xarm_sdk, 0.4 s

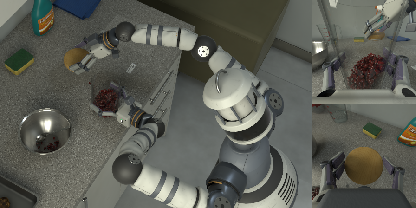R 699 -73 116, 66 35 -67, 47 -88 0, 98. L 540 7 85, 98 -16 -12, -17 -99 0, 97. Camera -9 906 1588, 21 -53 -82, -88 -47 8
right.set_servo_cartesian([699.3, -72.6, 115.7, 179.7, -48.3, 28.1])
right.set_gripper_position(695)
left.set_servo_cartesian([540.4, 6.7, 85.5, -178.2, -83.1, -11.4])
left.set_gripper_position(689)

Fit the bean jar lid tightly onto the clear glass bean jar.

right.set_servo_cartesian([667.5, -76.2, 223.1, 179.6, -48.3, 31.8])
right.set_gripper_position(609)
left.set_servo_cartesian([585.9, -24.1, 80.9, -181.6, -83.0, -9.1])
left.set_gripper_position(609)
